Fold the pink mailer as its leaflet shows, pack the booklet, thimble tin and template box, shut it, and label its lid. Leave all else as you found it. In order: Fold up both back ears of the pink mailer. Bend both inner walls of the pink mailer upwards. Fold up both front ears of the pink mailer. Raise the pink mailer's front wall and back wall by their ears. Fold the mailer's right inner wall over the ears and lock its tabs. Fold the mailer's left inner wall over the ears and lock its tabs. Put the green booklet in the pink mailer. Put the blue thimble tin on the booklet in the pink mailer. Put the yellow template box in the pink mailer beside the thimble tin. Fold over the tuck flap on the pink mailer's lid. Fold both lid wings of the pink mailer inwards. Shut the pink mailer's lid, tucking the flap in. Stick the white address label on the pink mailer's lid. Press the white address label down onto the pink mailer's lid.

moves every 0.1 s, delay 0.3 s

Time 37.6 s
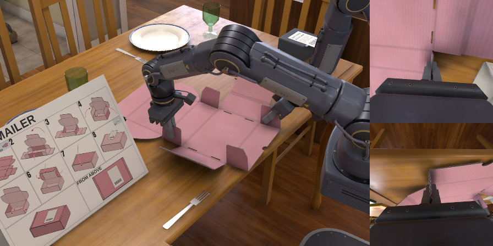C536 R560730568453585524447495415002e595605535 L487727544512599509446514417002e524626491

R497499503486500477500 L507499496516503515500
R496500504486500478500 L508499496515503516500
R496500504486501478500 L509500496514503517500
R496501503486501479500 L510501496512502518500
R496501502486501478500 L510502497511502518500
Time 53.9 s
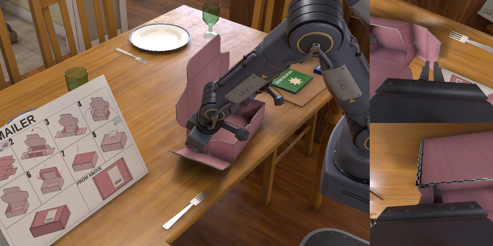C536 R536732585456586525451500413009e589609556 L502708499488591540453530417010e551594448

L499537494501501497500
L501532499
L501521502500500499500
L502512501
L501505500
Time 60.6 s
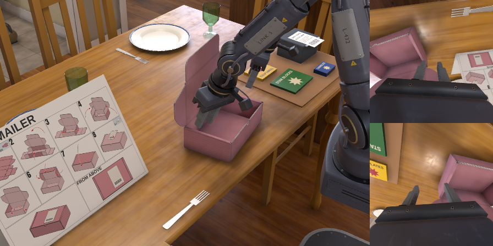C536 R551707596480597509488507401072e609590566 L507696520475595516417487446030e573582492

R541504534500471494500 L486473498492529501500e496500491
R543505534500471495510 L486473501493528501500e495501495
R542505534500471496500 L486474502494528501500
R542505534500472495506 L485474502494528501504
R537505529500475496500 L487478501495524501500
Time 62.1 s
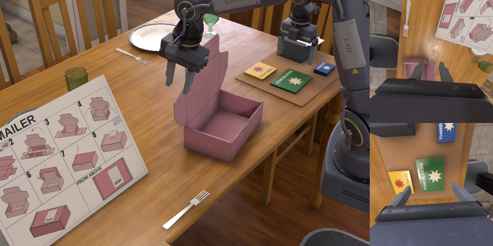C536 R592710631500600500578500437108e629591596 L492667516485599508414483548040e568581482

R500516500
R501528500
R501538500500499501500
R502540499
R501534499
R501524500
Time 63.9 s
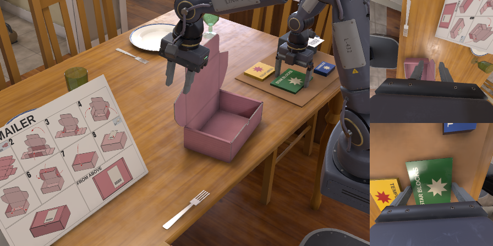C536 R592733631500600500578500438105e618605606 L492667516485599508414483548040e568581482

R500499499
R501499499500500500497
hold
R501492500
R500479500
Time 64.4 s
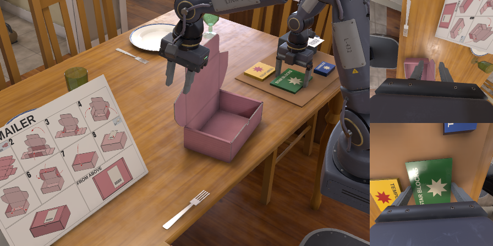C536 R592733631500600500578500438100e618605606 L492667516485599508414483548040e568581482

R500464500e512478484
R501453499
R498450497
R495453493500499500500
R486465485500498500500
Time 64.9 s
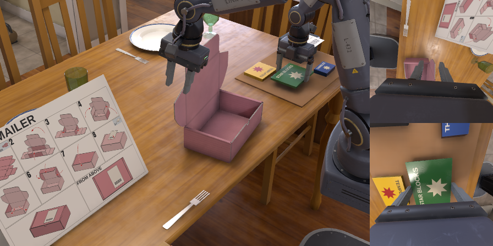C536 R592722631500600500578500438100e624596600 L492667516485599508414483548040e568581482

R474480473500497500500
R464491463500496500500
R459497457500495500500
R456500454500495500500
R456501455500495500500e470506478
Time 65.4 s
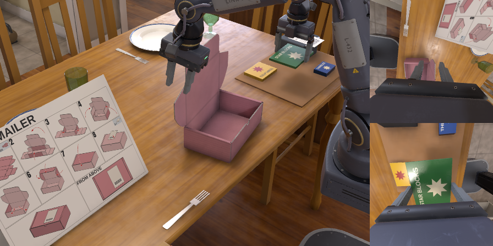C536 R584704623500600500580500441100e627589591 L492667516485599508414483548040e568581482

R457501454500495500500
R459502454500495500500
R462503455500496501500
R464504455
R467505456
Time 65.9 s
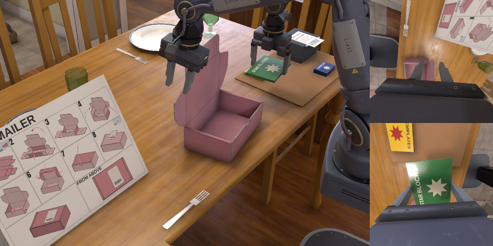C536 R561705599501600500586500448100e612592579 L492667516485599508414483548040e568581482

R470506457
R470507455e477515473
R471507455500499500500e478516472
R474506460e480516476
R479505467e485514482
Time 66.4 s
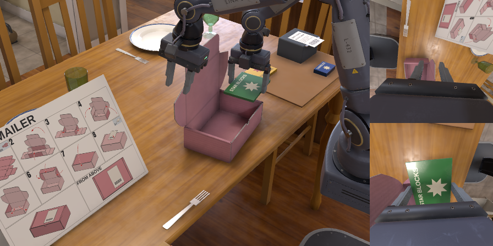C536 R542708575500600500587500450100e600598567 L492667516485599508414483547040e568581482

R485504476e489512487
R491502485e493508492
R495500492e496504496
Re498502499
hold
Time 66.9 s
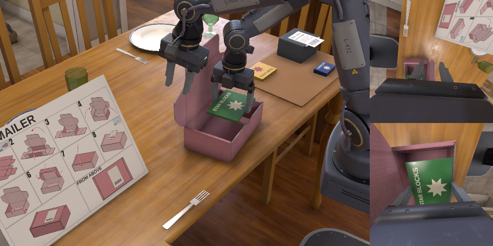C536 R530711557500600500587500451100e592605557 L492667516485599508414483547040e568582482

hold
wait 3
R502498501
R502498502
hold
hold
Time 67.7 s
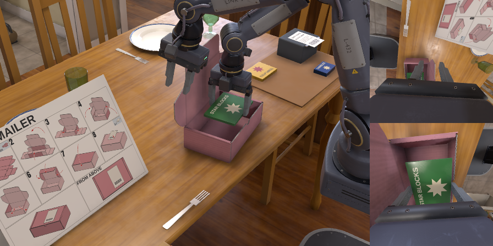C536 R529711556500600500587500451100e592605557 L492667516485599508414483547040e568581482

hold
R499512500500500500490
R498526501
R497536502
R498539502500501501500
R500534501
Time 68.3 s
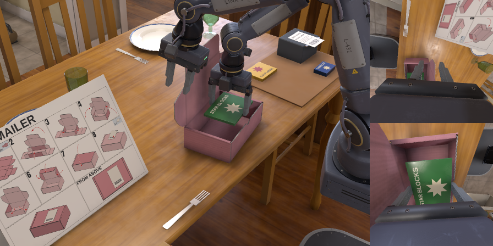C536 R529714557500600500587500451100e589608557 L492667516485599508414483547040e568581482

R501525500 L502499500
R501516500
R501509500499500500510
R501503500499500500508
hold
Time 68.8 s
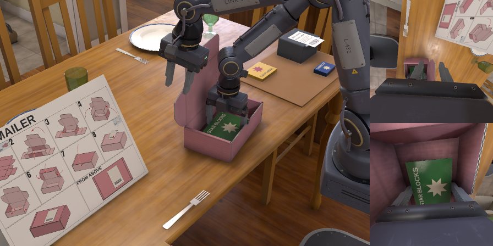C536 R528732557500600500587500450100e583618557 L492667516485599508414483547040e568581482

R501499500
hold
hold
R501497500
R502486500
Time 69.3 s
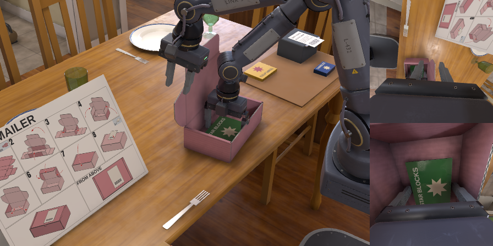C536 R528734557500600500587500450108e583619558 L492667516485599508414483547040e568581482

R502472500
R502458500e515476496
R503450501e519472497
R508453507
R515462517
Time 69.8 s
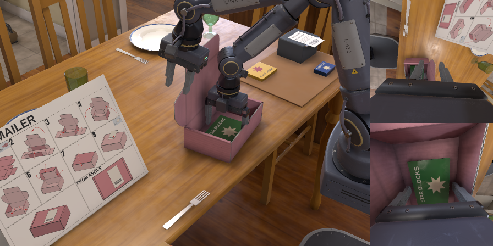C536 R528726557500600500587500450108e587612557 L492667516485599508414483547040e568581482

R524477531
R532489543
R536495549
R537496550
R539497549
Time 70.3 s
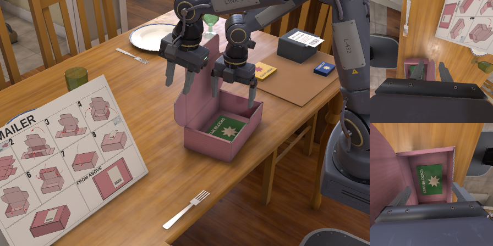C536 R535707567500600500587500450108e599599565 L492667516485599508414483547040e568581482

R541497548501500500494e524489523
R544498547501501500500e525489522
R545499543500502500489e525491522
R547501541500502500500e526493521
R548501540500503500494
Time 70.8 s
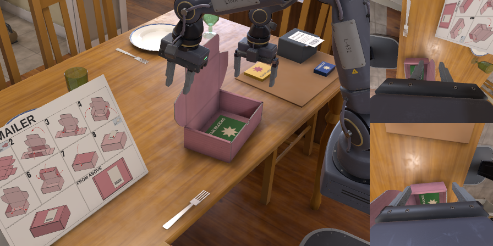C536 R556705593499600500587500450108e612592579 L492667516485599508414483548040e568581482

R549501539500503499500
R549501539500503499494
R549501538500503500500
R549501538501502500495
R549501538501502500500
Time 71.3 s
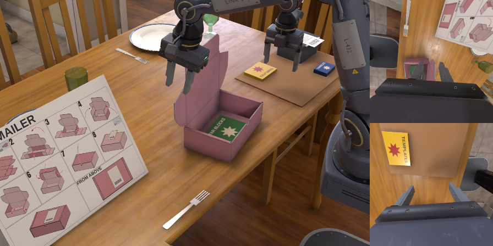C536 R581706615500600499584500446085e627588590 L492667516485599508414483548040e568582482

R549502538500503500494
R549502538500503500500e518503514
R547501537500503499497
R541500533
R533500526501502500500
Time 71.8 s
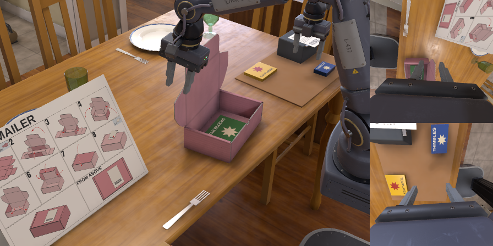C536 R607707636499600499582500442074e641589599 L492667516485599508414483548040e568581482

R522500516
R513500509
R506500504
hold
R500499499
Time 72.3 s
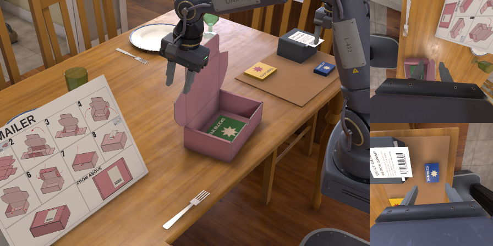C536 R625708650499600500580500440071e647590603 L492667516485599508414483548040e568581482

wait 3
R500499498
hold
R500500498
R500500499
hold
